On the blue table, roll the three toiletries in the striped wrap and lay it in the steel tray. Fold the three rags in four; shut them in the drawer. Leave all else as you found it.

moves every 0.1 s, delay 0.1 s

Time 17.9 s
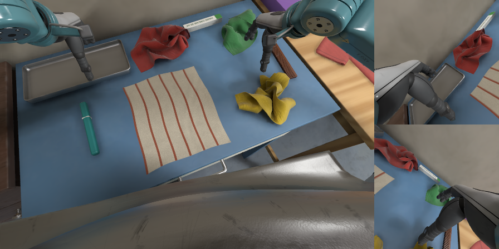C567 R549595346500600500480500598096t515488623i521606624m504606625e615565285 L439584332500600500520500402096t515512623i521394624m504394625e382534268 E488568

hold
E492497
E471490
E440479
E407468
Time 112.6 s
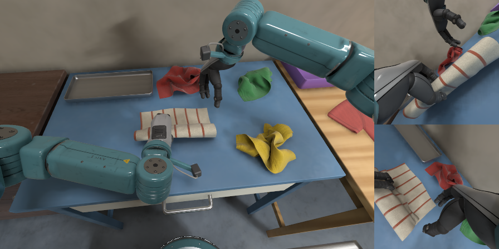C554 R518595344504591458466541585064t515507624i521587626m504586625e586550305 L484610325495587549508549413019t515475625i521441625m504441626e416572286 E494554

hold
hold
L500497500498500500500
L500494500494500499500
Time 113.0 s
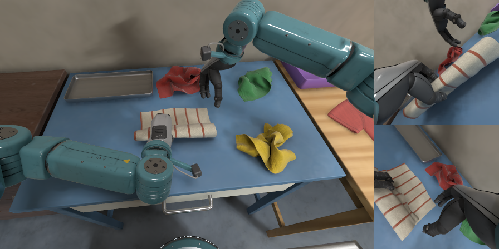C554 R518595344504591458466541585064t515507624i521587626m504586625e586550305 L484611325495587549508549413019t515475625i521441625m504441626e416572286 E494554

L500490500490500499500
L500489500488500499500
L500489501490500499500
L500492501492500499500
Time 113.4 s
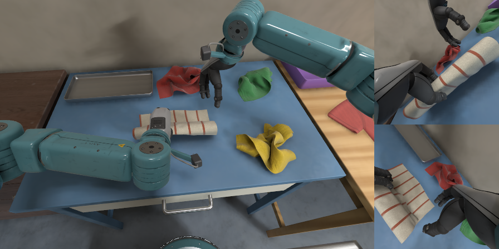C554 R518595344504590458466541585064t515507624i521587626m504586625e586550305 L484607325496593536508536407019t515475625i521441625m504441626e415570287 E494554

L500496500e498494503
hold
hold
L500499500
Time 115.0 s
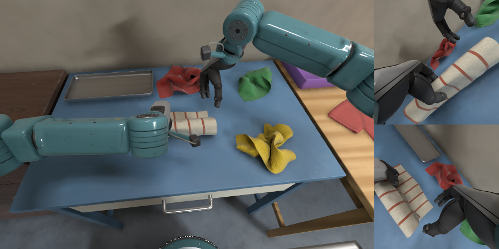C554 R518595344504590458466541585064t515507624i521587626m504586625e586550305 L484608328499599517509517402018t515475625i521441625m504441626e413567288 E494554

L499508510489500499500
L500508509490500499500
L499507508490500499500
L499506504490500499500e502496503
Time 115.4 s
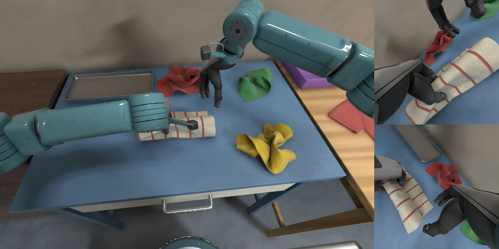C554 R518595344504590458466541585064t515507624i521587626m504586625e586550305 L484612331500600501509501400018t516475625i521441625m504441626e414566288 E494554

L500504499491500499500e502496503
L501502493492500499500
L501501491492500499500
L501501491493500499500
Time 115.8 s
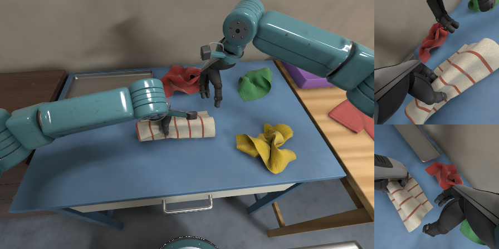C554 R518595344504590458466541585064t515507624i521587626m504586625e586550305 L484614331502599487509487401018t516475625i521441625m504441626e415565289 E494554

L501501494495500499500
hold
L500500499
hold
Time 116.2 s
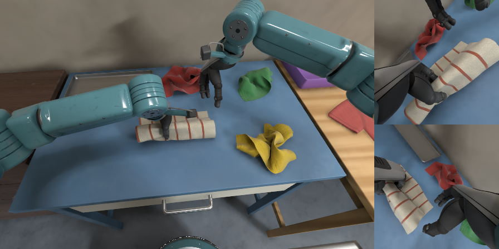C554 R518595344504590458466541585064t515507624i521587626m504586625e586550305 L484614328503598480509479403018t516475625i521441625m504441626e415565289 E494554

hold
hold
L500499501497500500500
L500499502493500500500
L499499503490501499500
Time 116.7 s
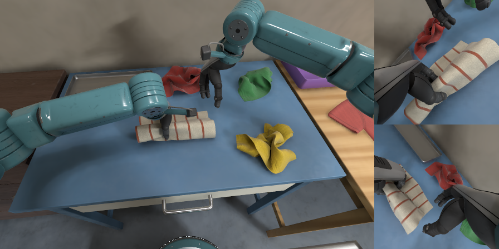C554 R518595344504590458466541585064t515507624i521587626m504586625e586550305 L484614328503597477509476403018t516475625i521441625m504441626e415565289 E494554

L499499504487501499500
L499498504486500499500
L500498504487500499500
L500499504489500499500
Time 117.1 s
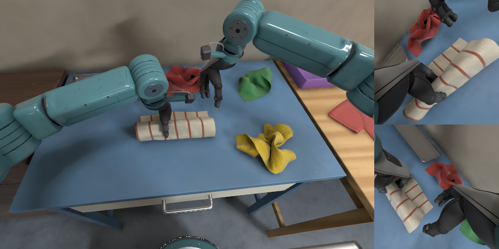C554 R518595344504590458466541585064t515507624i521587626m504586625e586550305 L484613328503591459508459409018t516475625i521441625m504441626e418564291 E494554

L500499503492500499500
hold
L500500500499500500500
hold
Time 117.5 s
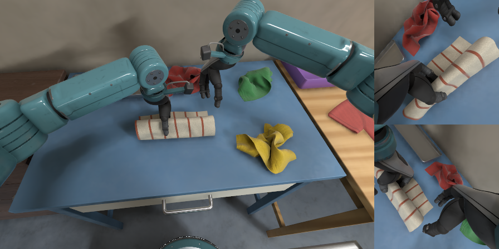C554 R518595344504590458466541585064t515507624i521587626m504586625e586550305 L484613329504587450508450414018t516475625i521441625m504441626e421563292 E494554

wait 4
L500499501
L500499502501500500500t500494499i500498500m500497500
L500498503502500500500t499511500i500480501m500480500
L500498503502500500500t499523499i500471500m500475500
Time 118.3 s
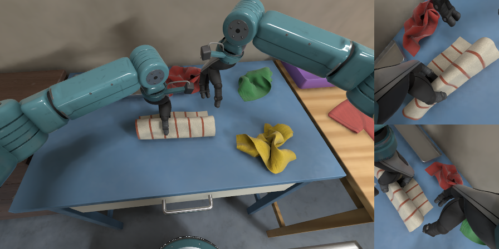C554 R518595344504590458466541585064t515507624i521587626m504586625e586550305 L484613330504587451508451413020t516474625i521438626m504438626e422563292 E494554

L499498503502500500500t499524499i500473499m500473499
L499499503502500500500i500483499m500483499
L499501503502500500500i500486499m500488499
L499502503i500488499m500491499
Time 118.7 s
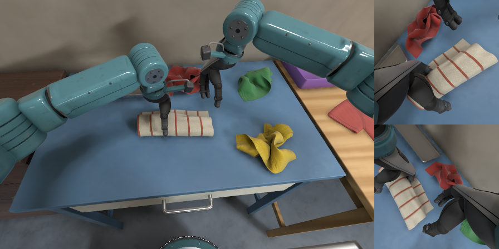C554 R518595344504591458466541585064t515507624i521587626m504586625e586550305 L484611331504589454508454412070t515497624i521413626m504411625e421562293 E494554

L499502503501500501500i500489498
L499502503501500501500
L499501503501500501500i500492499
L499501503502500500500
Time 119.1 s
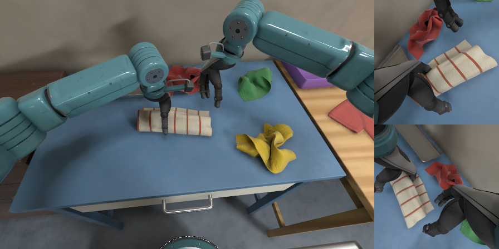C554 R518595344504590458466541585064t515507624i521587626m504586625e586550305 L484611332504590456508456410078t515498624i521406625m504405625e421562293 E494554

L499501503502500500500i501496499
L499501503502500500500m500503501
L499500503502500501500i501500500
L500499503502500501500m500503500
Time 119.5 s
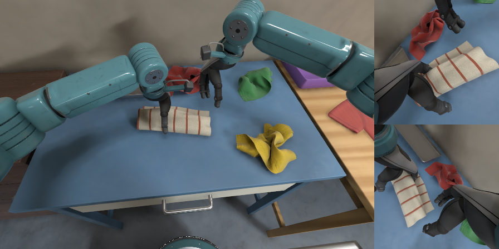C554 R518595344504590458466541585064t515507624i521587626m504586625e586550305 L483611334504591459508459409080t515499624i522402624m504405625e421562292 E494554

L500499503502500500500i500503501m500502500
L500499503502500500500i499504501
L499499503503500500500i499504500
L500499503503500500500
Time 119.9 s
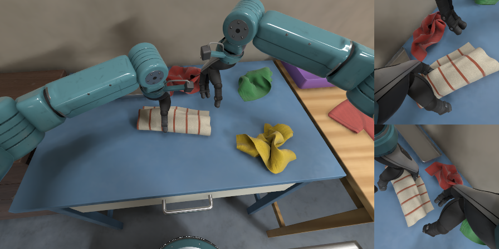C554 R518595344504590458466541585064t515507624i521587626m504586625e586550305 L483611335503593462508462408077t515499624i521406625m504408625e421562293 E494554

L500499503503500500500
L500499503
L499499502501500500500
Li500500501e499496501
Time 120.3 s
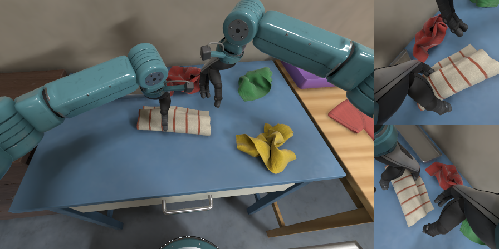C554 R518595344504590458466541585064t515507624i521587626m504586625e586550305 L483610337503594465508465407076t515499624i521408625m504408625e420562292 E494554

L500500500
hold
hold
hold
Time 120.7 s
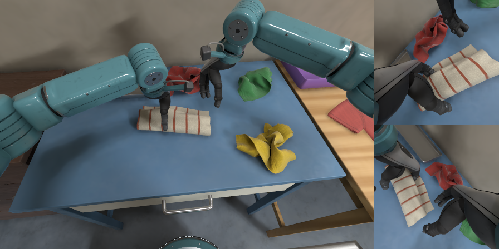C554 R518595344504590458466541585064t515507624i521587626m504586625e586550305 L483610337503594466508466406076t515499624i521407626m504408625e420561293 E494554

R497502499499503502500t500494500i500506500m500506500
R493503499499506505500t500492500i500507500m500508500
R488504499498509507500
R486505499497512509500t500497500
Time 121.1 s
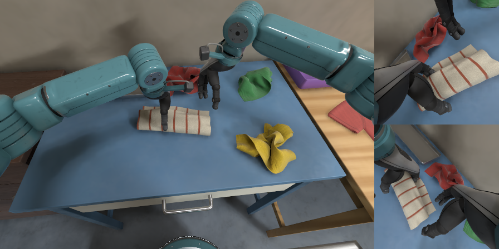C554 R516596344497590457469541586076t515501625i521593626m504592625e586551305 L483610337503594466508466406076t515499624i521407626m504408625e420561293 E494554

R484506499497513510500
R484506498497513511500
R484506498497513511500
R484507498498514511500
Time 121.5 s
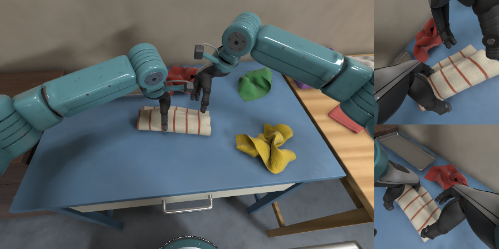C554 R508598343476586455480541589079t515499625i521594626m504594625e586556304 L483610337503594466508466406076t515499624i521407626m504408625e420561293 E494554

R484507498498514510500
R486507498497512510500
R489508498498508507500
R493510498499504503500
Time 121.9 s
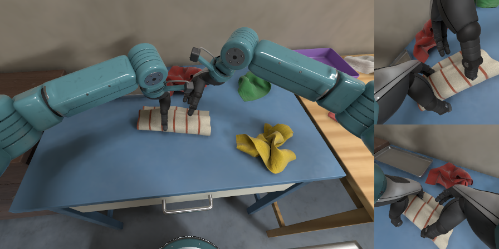C554 R501601342456579458490542590079t515499625i521594626m504594625e587561301 L483610337503594466508466406076t515499624i521407626m504408625e420561293 E494554

R496511498
R497511499
R497511499
R498511498
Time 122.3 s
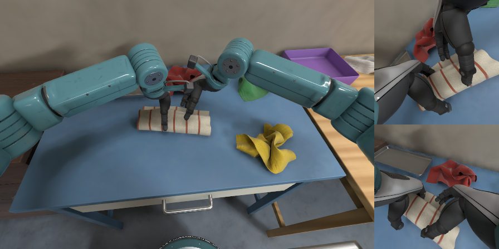C554 R499606342454578459492542590079t515499625i521594626m504594625e586564300 L483610337503594466508466406076t515499624i521407626m504408625e420561293 E494554

R499509499e500501499
R499506499e501500500
R499503500
hold
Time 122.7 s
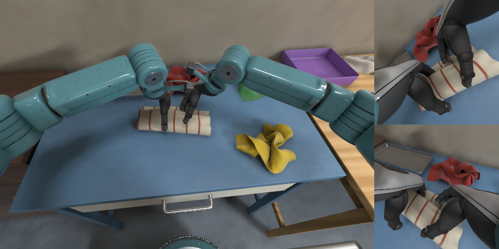C554 R499609341454579459492542590079t515499625i521594626m504594625e586565300 L483610337503594466508466406076t515499624i521407626m504408625e420561293 E494554

hold
hold
hold
R500501500
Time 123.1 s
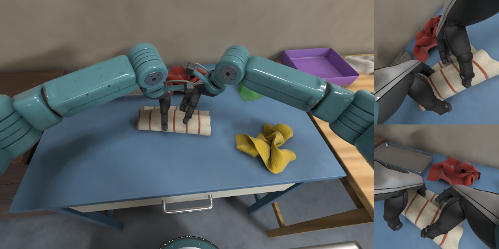C554 R499609341454579459492542590079t515499625i521594626m504594625e586565300 L483610337503594466508466406076t515499624i521407626m504408625e420561293 E494554

hold
R501502500
hold
R500502500
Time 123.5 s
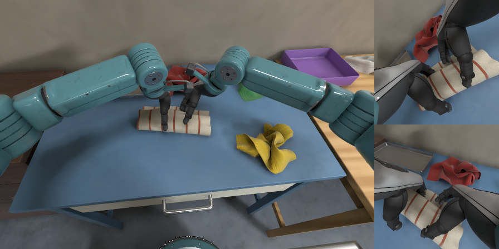C554 R499610341454579459492542590079t515499625i521594626m504594625e586566300 L483610337503594466508466406076t515499624i521407626m504408625e420561293 E494554

R500502500
R500502500500501501500
hold
R500502500
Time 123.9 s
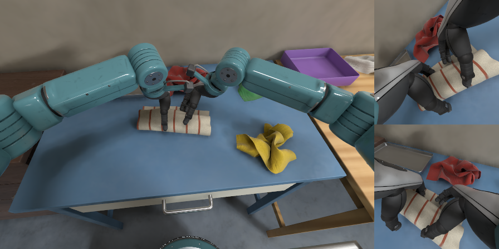C554 R499610341453578459492542590079t515499625i521594626m504594625e586566300 L483610337503594466508466406076t515499624i521407626m504408625e420561293 E494554

hold
R500503500
Rm499502500
hold
R500502499
Rm499504501
hold
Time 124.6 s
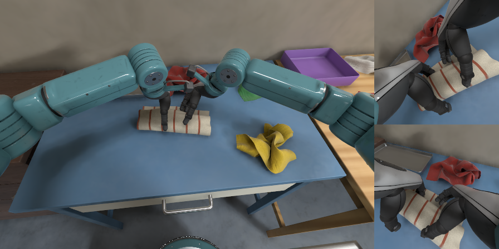C554 R499611342453578460492542591079t515499625i521594626m504593625e586566300 L483610337503594466508466406076t515499624i521407626m504408625e420561293 E494554

L500500500502500501500t501505501i500495500m500495500
L501501501504499501500t501511500i500493500m500489500
Rm499505500 L502502501505499500500t500512499i500489499m500487500
L502502501505500500500i500492499
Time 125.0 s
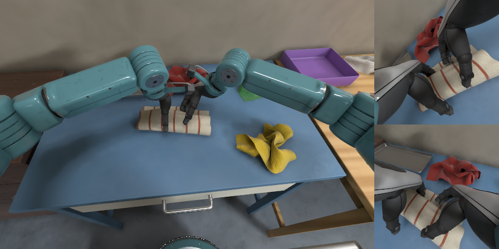C554 R499610342453578460492542591079t515499625i521594626m504593625e586566300 L483611337503595469509469405091t515507624i521401626m504400626e420561293 E494554

L501502501506500501500i500495499
Rm499505500 L502502501506500501500
Rm499506500 L503502501506500501500
L504503500506500500500
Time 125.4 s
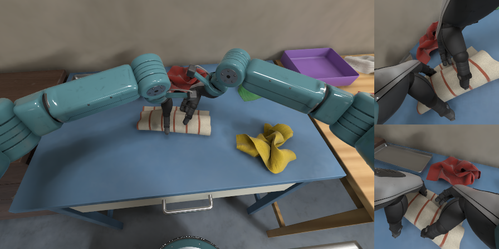C554 R499610341453578460492542591079t515499625i521594626m504593625e586566300 L484612338502597477509477403096t515512623i521394624m504394625e419562292 E494554

L505503499507500500500
Rm499506500 L505503499507500501500
L506503499507500501500
Rm499507500 L506503499507500501500
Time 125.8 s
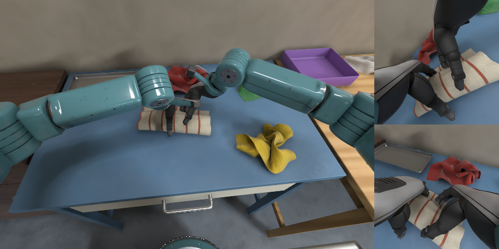C554 R499610341453578460492542591079t515499625i521594626m504593625e586566300 L486613338501599487509487401096t515512623i521394624m504394625e419563292 E494554

L505503499505500500500
hold
hold
hold
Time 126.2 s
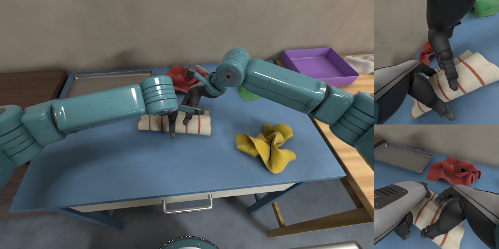C554 R499610341453578460492542591079t515499625i521594626m504594625e586566300 L488614337501600493509493401096t515512623i521394624m504394625e420565291 E494554

L500500500t500495501i500509501m500506500
L500500498501500500500t500490501i500514501m500511500
Rm499508501 L500500497t500487501i500514501m500512500
L500501496t500487500i500505500m500512500
Rm499508500 L500501497501500500500t500496500i500505500m500505500
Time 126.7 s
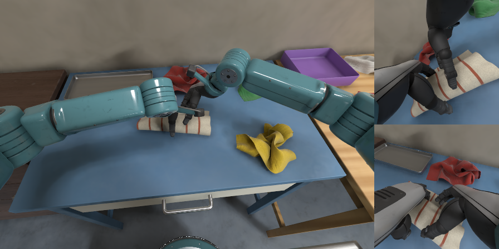C554 R499610341453578460492542591079t515499625i521594626m504594625e586566300 L488614336501600494509494401078t515500625i521409626m504405625e420565291 E494554

L500501497t500496500m500505500
L500501496t500496500i500501500m500501500
L500501496t501487500i500505500m500504500
Rm499509500 L500501496501500501500t500498500i500502500m500501500
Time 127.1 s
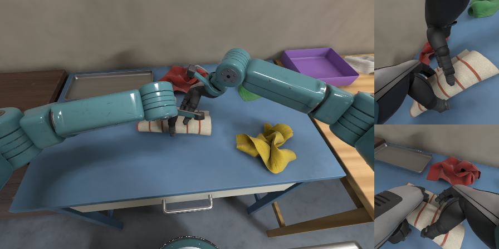C554 R499610341453578460492542591079t515499625i521594626m504594625e586566300 L488614335501600495509495401067t515493624i521412626m504410625e419566291 E494554

L500501496t500503500i500501500m500502500
L501501496i500499500
L501502497i500499500
L500502497501500500500
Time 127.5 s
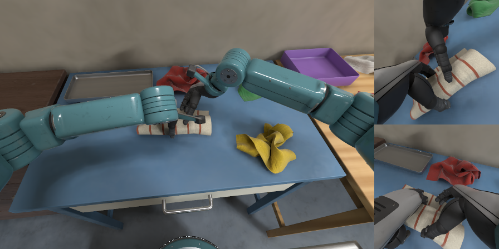C554 R499610341453578460492542591079t515499625i521594626m504594625e586566300 L488614333500600496509496400066t515493625i521413625m504412625e419566290 E494554

L500501496e498498500
L500501496501500500500
L500501497
Rm499509499 L500501496
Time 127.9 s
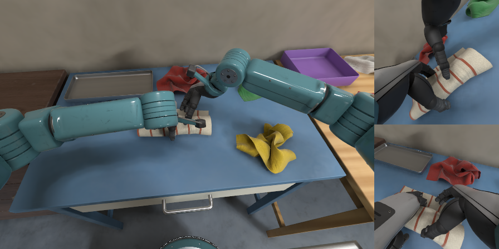C554 R499610341453578460492542591079t515499625i521594626m504594625e586566300 L488615332500600498509498400066t515494625i521412625m504412625e419566290 E494554

L500501496501500500500
Rm499510499 L500501497i500501500
hold
hold
